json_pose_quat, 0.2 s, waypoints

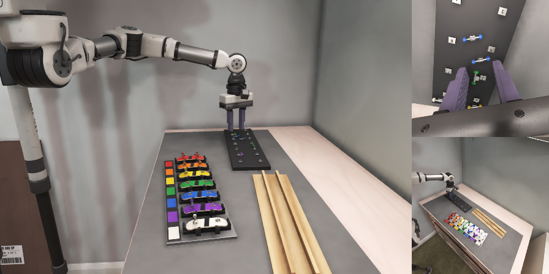R 757 279 63, 1 0 -100, -95 -32 -1, 34. Base. Camera 500 -749 375, 13 94 -31, 99 -15 -2
{"arm": {"position": [0.757, 0.279, 0.063], "rotation": [0.002, -0.812, 0.583, -0.001], "gripper": 0.034}, "base": [0.000, 0.000, 0.000]}

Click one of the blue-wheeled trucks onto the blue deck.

{"arm": {"position": [0.756, 0.276, 0.054]}}
